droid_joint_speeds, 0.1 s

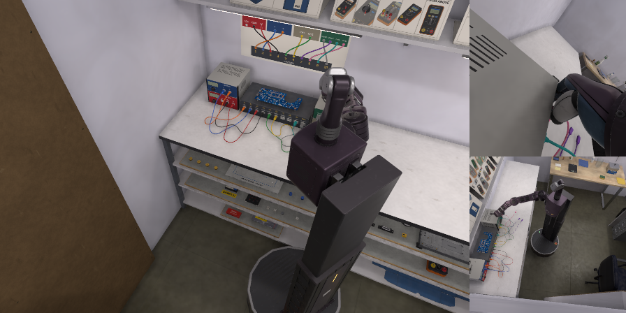R joints 66 50 -121 34 -84 80 -38, 358 -558 937, -3 -4 -100, -90 -44 4, 10, tips 4 31 103, 13 52 105, 3 54 106, -11 49 103, -23 47 92. Torso joints 845. Base. Camera -365 581 2125, 55 -35 -76, -56 -83 -3

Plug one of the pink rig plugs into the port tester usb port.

[-0.18, -0.24, 0.10, -0.71, 0.17, 0.13, -0.65, 1.00, 0.000, 0.000, 0.000, 0.000, 0.000, 0.000, 0.000, 0.000, 0.000, 0.000, 0.000, 0.000, 0.000, 0.000, 0.000, 0.000, 0.000, 0.000, 0.00]
